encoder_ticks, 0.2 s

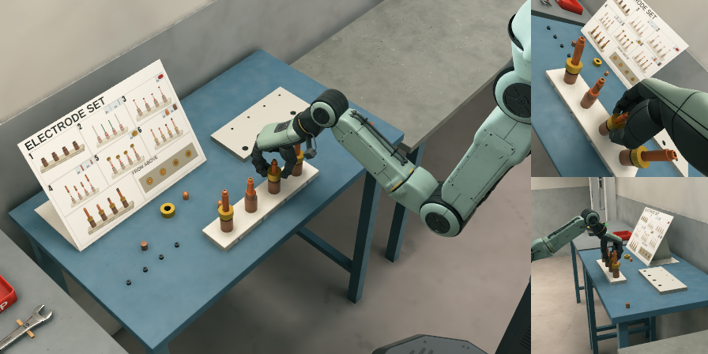R joints -3 6 111 10 -82 -15, 592 74 89, -1 0 -100, 95 32 -1, 27, tips 18 31 149, 31 78 149, 8 77 149, -13 49 71. Torso joints 734. Base. Camera -165 1037 1402, 43 -52 -74, -77 -63 0
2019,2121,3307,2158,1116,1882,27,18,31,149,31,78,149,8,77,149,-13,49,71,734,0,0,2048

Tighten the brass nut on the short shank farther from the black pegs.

1961,2105,3326,2009,1133,2102,13,21,44,145,30,73,148,8,73,148,-13,50,69,734,0,0,2048
